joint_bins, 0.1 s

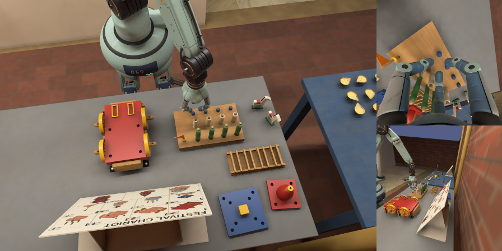R joints -29 19 123 -8 30 -84, 327 192 88, -1 0 -100, -50 87 0, 27, tips 0 -21 146, 18 11 147, -19 11 147. Torso joints 261. Base. Camera 854 90 968, -45 7 -89, 16 99 -1

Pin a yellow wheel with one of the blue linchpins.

129 135 129 126 119 129 48 128 128 128 128 128 128 128 128 128 128 128 128 128
